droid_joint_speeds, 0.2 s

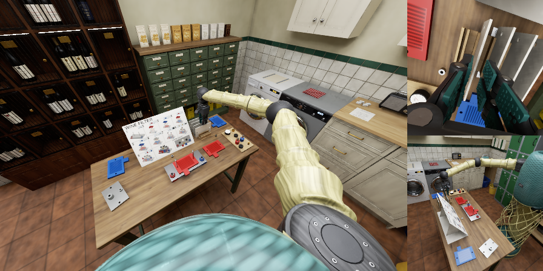R joints 81 43 90 73 85 82 -71, 899 -351 150, 0 -1 -100, 98 19 0, 18. Torso joints 825. Base. Camera 126 -33 817, 66 -27 -70, -38 -92 0

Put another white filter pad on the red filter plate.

[-0.02, 0.00, -0.01, 0.00, -0.01, -0.02, 0.00, 0.84, 0.000, 0.000, 0.000, 0.00]
